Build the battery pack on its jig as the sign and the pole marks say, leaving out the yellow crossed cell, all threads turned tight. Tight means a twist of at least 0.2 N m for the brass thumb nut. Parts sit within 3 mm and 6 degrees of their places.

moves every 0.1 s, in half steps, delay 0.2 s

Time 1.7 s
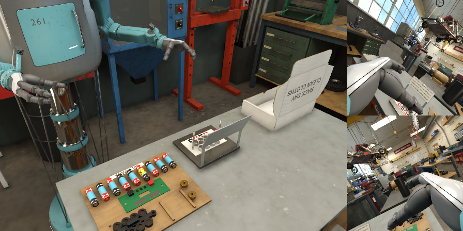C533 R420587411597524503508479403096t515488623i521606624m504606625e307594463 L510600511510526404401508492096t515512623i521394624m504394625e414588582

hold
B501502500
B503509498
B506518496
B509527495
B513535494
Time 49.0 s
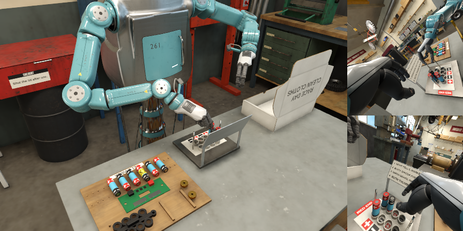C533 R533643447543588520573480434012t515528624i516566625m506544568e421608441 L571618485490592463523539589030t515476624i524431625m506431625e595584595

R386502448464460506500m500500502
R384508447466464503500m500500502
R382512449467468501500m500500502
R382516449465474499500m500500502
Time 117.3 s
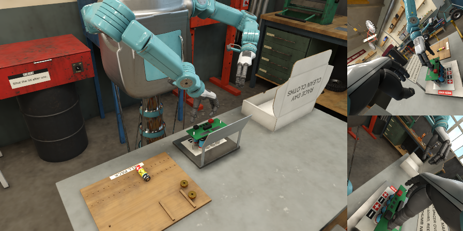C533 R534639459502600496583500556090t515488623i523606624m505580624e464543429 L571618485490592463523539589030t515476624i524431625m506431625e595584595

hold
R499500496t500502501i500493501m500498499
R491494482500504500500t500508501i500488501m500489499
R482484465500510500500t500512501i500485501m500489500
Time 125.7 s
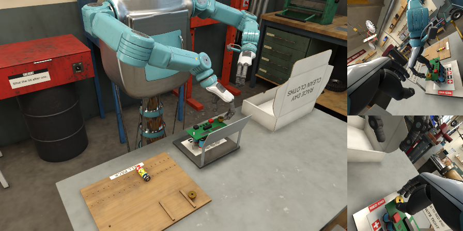C533 R551639463500600500586500449024t516526624i524564625m507566625e476564435 L571618485490592463523539589030t515476624i524431625m506431625e595584595

R462424409500508500500t499499500e425444462
R456442394502510501500e418460465
R454456384501510502500e415472470
R451478381500510500500e421486476
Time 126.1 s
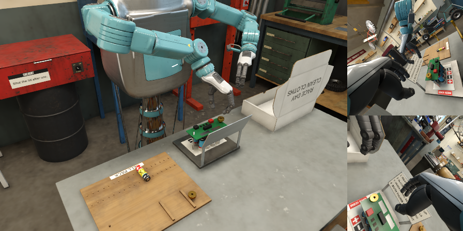C533 R545623447500600500583499445034t515522625i524571625m507571625e465552428 L571618485490592463523539589030t515476624i524431625m506431625e595584595

R450496379500512500500e426498481
R451518381500512500500e438510486
R453536382500510500500
R455554390500510500500
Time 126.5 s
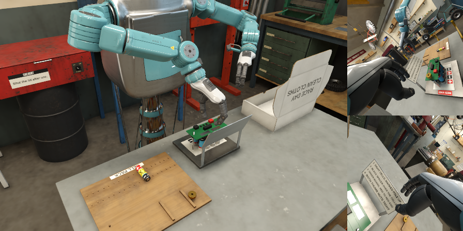C533 R534619422500600500578500438034t515522625i524571625m507571625e447549423 L571618485490592463523539589030t515476624i524431625m506431625e595584595

R455572398500510500500
R463588411498508501500e493544498
R469602424498508501500
R479608446500506500500
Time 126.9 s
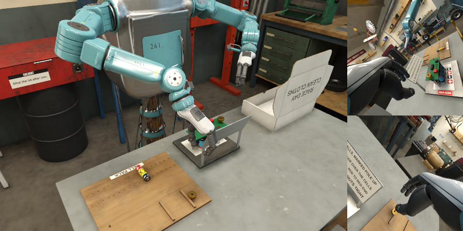C533 R524632399500600501574501432034t515522625i524571625m507571625e438555421 L571618485490592463523539589030t515476624i524431625m506431625e595584595

R484606463500506500500
R493584481
R498558494
R502530499
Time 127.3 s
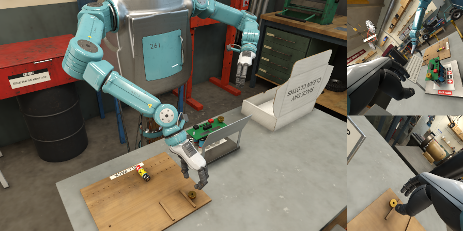C533 R519654388499600501571501429034t515522625i524571625m507571625e441568422 L571618485490592463523538589030t515476624i524431625m506431625e595584595

hold
hold
hold
R502514501e509504502
R504530501498500499500e514516505
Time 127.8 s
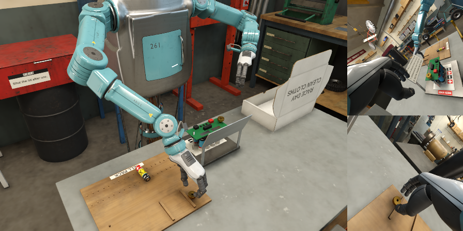C533 R519660388500600501571501429034t515522625i524571625m507571625e443573423 L571618485490592463523539589030t515476624i524431625m506431625e595584595

R504534501
R502528499
R500516500
hold
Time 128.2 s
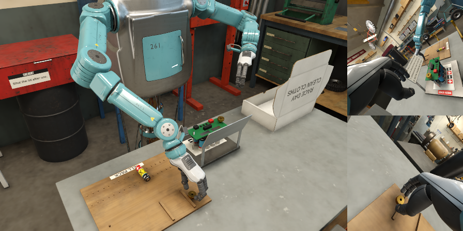C533 R520664388500600500571500429034t515522625i524571625m507571625e445576424 L571618485490592463523539589030t515476624i524431625m506431625e595584595

hold
Rt500504500i500497500m500497500
R500500500500502500500t500506500i500495500m500495500
Rt500506500m500495500
R500500500500500500500t500505500i500495500m500495500
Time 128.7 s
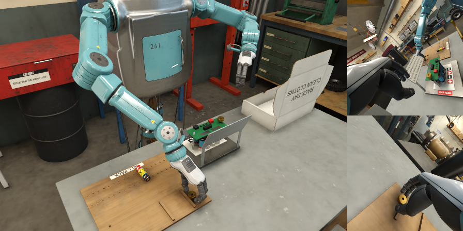C533 R520666388500600499571499429034t515522625i524571625m507571625e446577424 L571618485490592463523539589030t515476624i524431625m506431625e595584595

Rt500505500i500495500m500495500
Rt500500499i500495500m499500500
Rt500499500i499495500m500501500
R500498500t500507499i499499500m500497499
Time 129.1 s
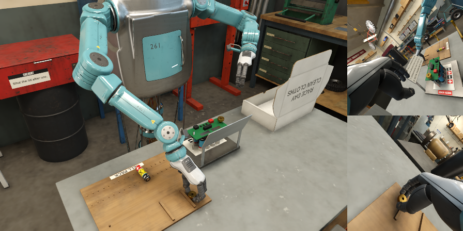C533 R520666388500600499570499429021t515529625i524564625m507565626e446577424 L571618485490592463523539589030t515476624i524431625m506431625e595584595

R500482500t501515497i499497499m500493498
R501462502500496500500t501514496
R501436512501480504500t501513496i499494497m500493497
R503420524500464508500m500492497
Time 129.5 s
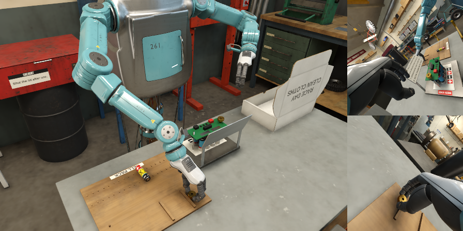C533 R520665388500600499570499429019t515530625i524563626m506565626e445576424 L571618485490592463523539589030t515476624i524431625m506431625e595584595

R504410538499448511500t501513496
R503408549497438511500t501516495i499494498m499491496
R505412555494436510500t502518494i499493498m499490496
R503422555492434510500
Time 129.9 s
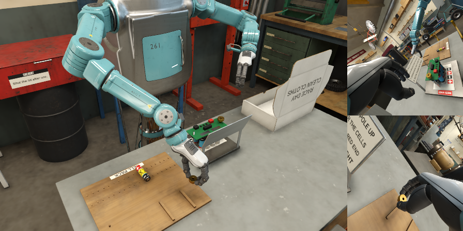C533 R520650392496600498585503447018t515530624i524562625m507565625e441564421 L571618485490592463523539589030t515476624i524431625m506431625e595584595

R502434553491434511500
R504442553491434511500i499492498
R504448553490434509500
R503454549490434509500
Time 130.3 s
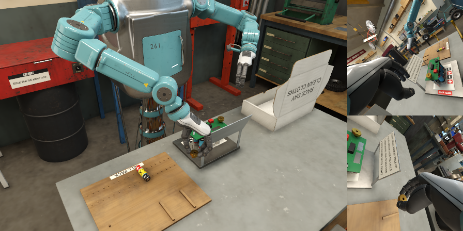C533 R521633403491599489599508492017t516531624i524562625m506565625e437554421 L571618485490592463523539589030t515476624i524431625m506431625e595584595

R501462548490434509500
R503468547490434509500
R502472545490434509500t500512497i499496499m500492497
R502476543490436509500e526488503 L498502499502498499500
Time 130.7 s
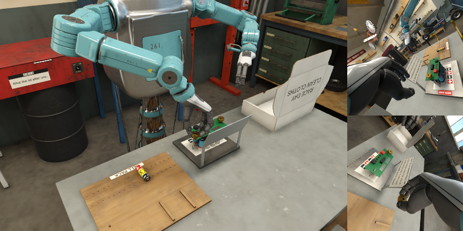C533 R522623413493597477591516538017t516531624i524562625m506565625e436551421 L571618485490592463523539589030t515476624i524431625m506431625e595584595

R502482543492436510500 L490506488507494504500
R501486541494434510500t500513496 L481512476513488511500
R500494539497434511500 L471518462523478516500
R500496537499434511500 L464518454532468518500
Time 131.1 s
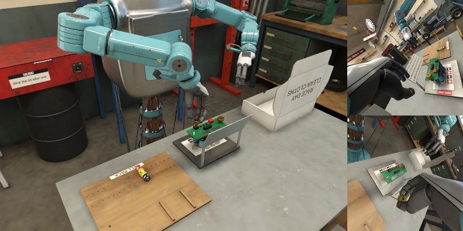C533 R522617423499595468563525574018t516530624i524562625m506565625e441550422 L570619484490593465521537591030t515476624i524431625m506431625e595585593

R500502537501436510500e546504508 L464518452533456516500
R502506537503436512500t500514496i499494498e551506511 L464518454532448512500
R501512535506436513500t500513496i499495498e554510514 L466520458529444507500e474540391
R501522535510436514500t500514496m499491497e559516517 L467522462525442501500
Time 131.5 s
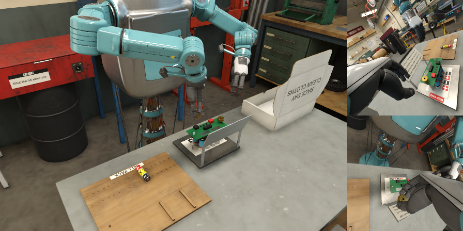C533 R523617431507595469519529594018t515530624i524562625m506565625e449551423 L563623476485597482496518598030t515476624i524431625m506431625e593596576

R503534532514438515500t500516495i498494498 L467528463519440495500
R503548532517440518500t501518494i498493498m500489496 L468532467516440489500
R505566526522450519500 L476536471513446486500
R505582519524460518500 L482540480510454485500
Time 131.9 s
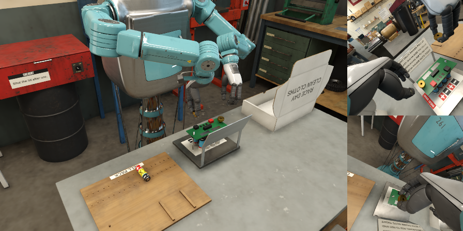C533 R523621439510598481471522593017t515531624i524562625m506565626e461555426 L555628468488599494455500589030t515476624i524431625m506431625e585605553

R503574512518476514500t501515495i499495498m499490496 L489538491507470488500
R502552506510492506500t501517495i499494498 L495532497504486493500
R500526500502500501500t501515496i499495499 L498518501
Rt501512497i500496499m500492497
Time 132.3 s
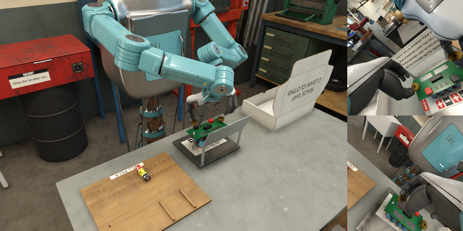C533 R524635444502600497444503583017t515531624i524562625m507565626e475568434 L552635464498600499430500571030t515476624i524431625m506431625e574610539

L500502500500500500500
hold
L500502500
R499502498 L500510500
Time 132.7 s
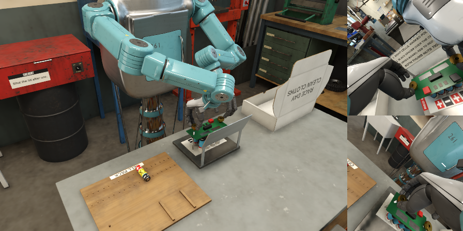C533 R524640444500600500443500582018t515530624i524562625m506565626e476571435 L552638464500600500427500568030t515476624i524431625m506431625e573610539

R497504497 L500520500
R498506499 L500522500
R499508498 L498520501
R500510500 L500518500
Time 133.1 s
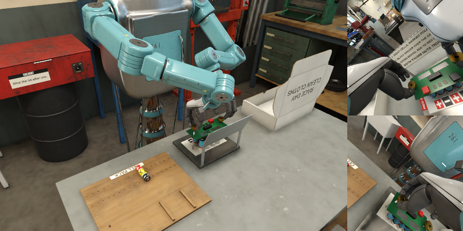C533 R524640444500600500443500582018t515530624i524562625m506565626e475571435 L551640463500600500427500568030t515476624i524431625m506431625e572611540

R500512500e505500503 L500516500
R500514500 Le504496501
R502512499 L500502500
R500508500
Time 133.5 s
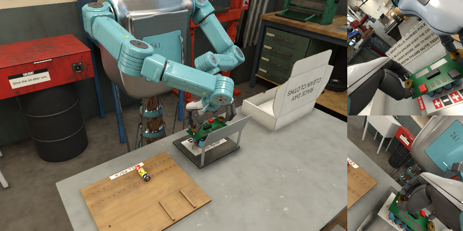C533 R523643444500600500443500582018t515530624i524562625m506565626e476572435 L551644464500600500427500568030t515476624i524431625m506431625e572612541

hold
Rt501514496i499495499m499491497
Rt501516495i498494498m499490496
Rt501519494i498493498m500489495 Lt500497500i500502500m500502500
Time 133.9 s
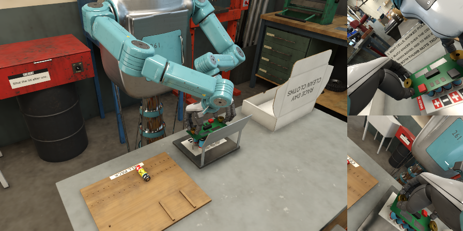C533 R523644443500600500443500582018t515530624i524562625m506565625e476572436 L551645464500600500427500568030t515476624i524431625m506431625e573612541

R502500501 Lt500494500i500504500m500504500
R503500503500502500500i499493498 L500500500500502500500
Lt500495500i500504500m500504500
R502500501500510500500 L500500500500510500500t500501500i500504500m500504500
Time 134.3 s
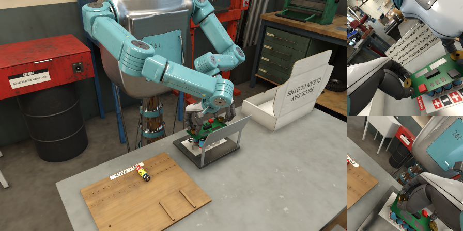C533 R523644443500600500443500582017t515531624i524562625m507564625e476572436 L551645464500600500427500568025t515473624i524433625m506433625e573612541

R502500501500546500500 L502500499500546500500i500504500m500499500
R502500501499586498500 L502500501502586501500t500495499i500501500m500501500
R502500501499608498500e407496449 L501500502502608501500t501486497i499503499m500504499
R502500499501614498500 L501500502501612502500t501480494i499507497m500508497
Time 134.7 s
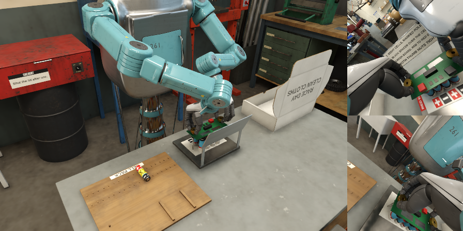C533 R523644443500600499455500589017t516531624i524562625m507564625e473573434 L551645463500600500438500578021t515473625i524437625m506436625e575610543

R502500499502614499500e398484460 L502502501499612502500t501480493i499509497m499509496
R502500499501610498500 L500502500499610502500i499510497m499510496e549424499
R502500499501600498500 L500500500499598502500i498510497e541414474
R503500497499588498500 L501498498501584502500e525424462
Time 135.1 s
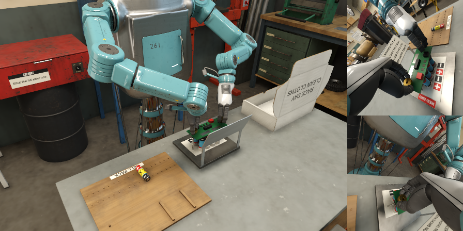C533 R523644444499600499532501595017t516531624i524562625m507564625e453571425 L551645464501600501513499599018t516469624i524436625m506436625e588600552

R503500497499578498500 L501498498501574502500
R503500497501560498500e501440498 L501498498501558502500
R503500497501544498500 L499498498501542502500
R503500495500536500500 L499498498500534500500
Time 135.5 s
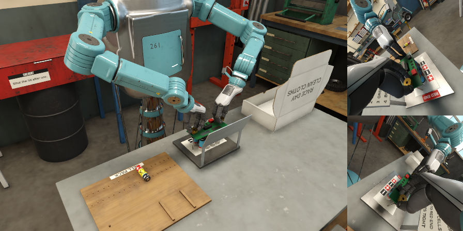C533 R523644444499600499583501555017t516531624i524562625m507564625e443562421 L552645464501600501570499572017t517469624i524436625m505437625e593586545

R501500498500532500500e519460507 L500498500500532500500t499481494e492496477
R499500498500530500500 L500498500500532500500
R499500498501530498500 L499498498500532500500
R501500498499532498500 L498498499500532500500
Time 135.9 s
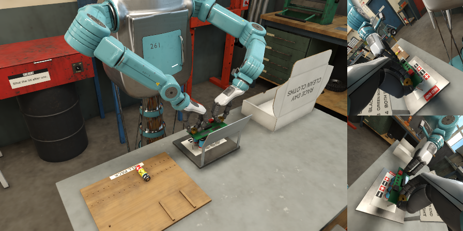C533 R523644444499600499595501530017t516531624i524561625m507564625e447551422 L552645464500600500587500550017t517469624i524436625m505437625e591586541

R499502498500550500500t499516495i499495499m499490497e466566497 L500500500500550500500t498482494
R499502498500578500500t499514496i499496499m499491497 L499500498500578500500
R501500496500600500500t500517494i499494498m499490496e500576508 L499500498500598500500
R501500496499612498500t501519494i498493498m499488496 L499500498500608500500
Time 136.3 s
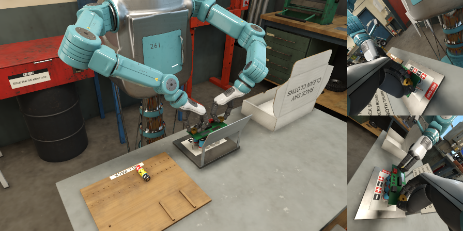C533 R523644445499600500600501504017t515531624i524561625m507564625e440561421 L552645464500600500597500523017t516469624i524436625m505436625e588586534

R501502496498616499500e562556520 L499500498500614500500
R499500496498616499500 L498500499499614498500
R497500497498594501500 L498498501499594498500
R497500497498550501500 L498498501501550498500
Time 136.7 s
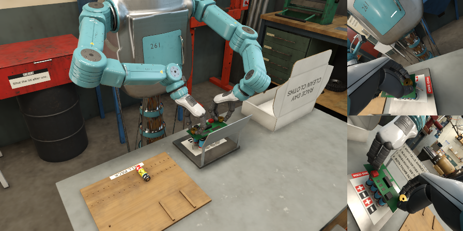C533 R524644445500600500574500432017t515531624i524561625m506564625e445576424 L552645463499600500586501449017t516469624i524436625m505437625e573583515

hold
hold
R497500497501490502500t500516495i499495498m500492496e494488493 L500498500499492498500t498485495i499507498m501507497
R497498497501476502500t500506499i500498500m500497499 L501496502500478500500t499494498i500503499m500503499
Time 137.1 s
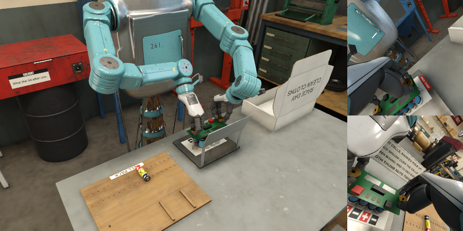C533 R524644444501600499539499408017t515530625i524561625m506564625e454582428 L552645463500600500558501418017t516469624i524437625m505437625e563580508

R497494497501448502500t500499500i500501500m500501500 L501494502500448500500t500501500i500499500m499500500e546502531
R497492497501420502500t499499500i500501500 L500492500499422498500m499499500
R498492499500400500500t499499499i500502499m500502500e429448474 L500490500499402498500t501501500i500498500m500499500
R498494501500390500500t499499499i500502500m500503500e436440478 L502492501500392500500t501502500i500498500m500498500
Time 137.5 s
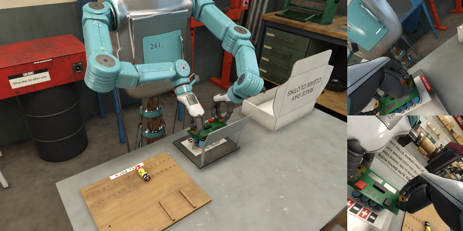C533 R524644444500600500555500416020t517528625i524562626m506564625e450579426 L552644463500600500572500430020t515471624i524436625m505436625e568581511

R498496501501392502500t499497499i500504500m500505500 L502496501501394502500t501503500i500497500
R499498502501396502500t499497500i500504500m500503500 L502500501499400502500t500503500m500498500e560510589
R498498501502416499500t500499500 L501502502499418502500i500499500m501499500
R502496499501440498500 L501500502499442502500m501499500
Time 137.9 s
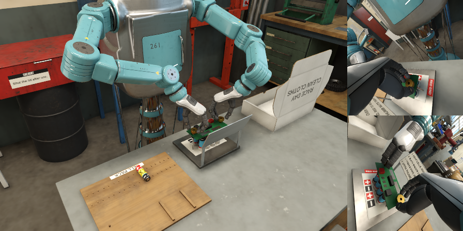C533 R523643444499600499594500466024t516527624i524565625m506566625e438568421 L552642463501600500599499488024t516473624i524434625m505434625e584584527

R500498500501456498500t500501500 L500502500500456500500m501499500
R501498496500462500500e526464505 L500500500500462500500
R501498496500464500500 L500500500500462500500
R501500502500462500500e484546496 L501502502500462500500
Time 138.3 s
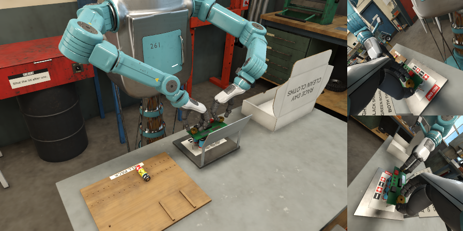C533 R523643444500600500597500524029t515525624i524568625m506569625e443554421 L552642464500600500590500544027t516475624i524432625m506432625e591585539

R501500502500450500500e481576497 L501502502500452500500
R499500498501432502500e493590504 L498502501500434500500e509506533
R499500498500418500500 L498500501500420500500e496538536
R498500501500410500500 L498500501500410500500e484560531
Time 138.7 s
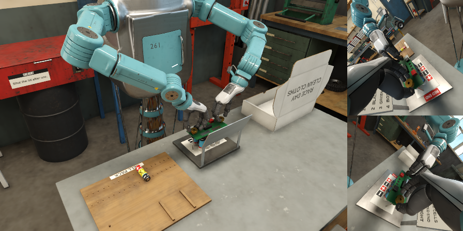C533 R524642444500600499586501552028t515525624i524568625m506569625e442561421 L552643464500600500572500569028t516475624i524432625m506432625e594584545

R501500502500404500500 L500500500500404500500
R502504501500396500500 L501502498500396500500
R500508500500390500500 L501506498499390498500
R500508500498386501500e607504549 L499508498499386498500
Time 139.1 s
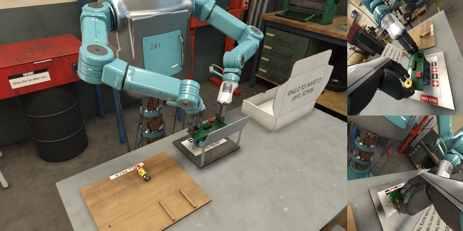C533 R524642444500600500538500592028t515525624i524568625m506569625e451572424 L551643464500600501518499598028t516475624i524432625m506432625e592594551

R500508500496386501500e602496555 L499508498499384498500
R501506498496414501500e574494544 L500506500499412498500
R499504498499458502500 L500504500499458498500
L500502500
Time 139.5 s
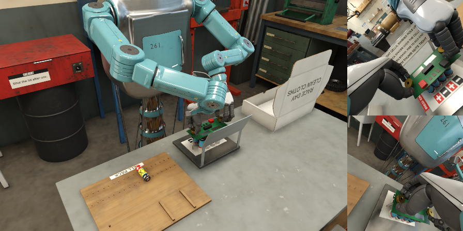C533 R524644444501600501459500591028t515525624i524568625m506569625e472575433 L552644464499600500440499580028t516475624i524432625m506432625e580605543

R499500498
hold
hold
hold
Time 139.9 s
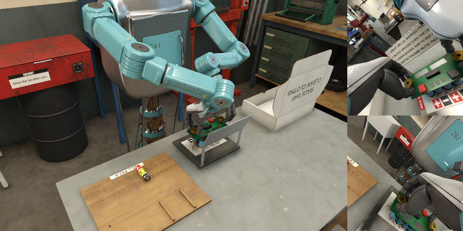C533 R524644444500600501443499582028t515525624i524568625m506569625e476574436 L552645464500600500426500568028t516475624i524432625m506432625e576607540

R501502498498500499500
hold
R499500498500500500500
hold
hold
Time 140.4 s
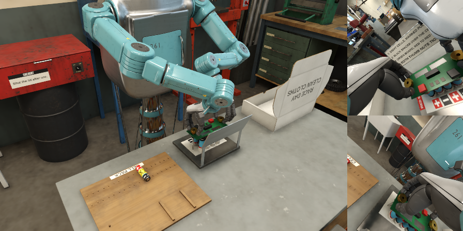C533 R524645443500600499443501582028t515525624i524568625m506569625e476574436 L552645464500600500427500568028t516475624i524432625m506432625e576607540

Rt500503500i500497500m500497500 Lt499496500i500503500m500504500
R500500500500502500500t500505500i500496500m500495500 L500500500500502500500t499495500i500504500m500505500
Ri500496500m500495500 Lt500495500i500504500m500505500
R500500500500510500500t500504500i499500500m501500500 L500500500500510500500t500500499i500505500m500505500
R500502500500546500500t499504500i500501500m500501499 L500500500500546500500t500496499i499502500m500502499
